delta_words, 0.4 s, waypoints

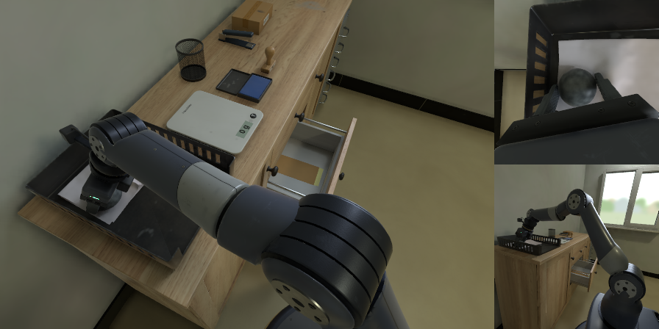R -297 513 291, -50 86 7, 14 1 99, 70. Camera 998, 2 81 59, 100 -3 0

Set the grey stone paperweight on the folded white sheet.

R right 1 up 1 tipaway 0 open 16
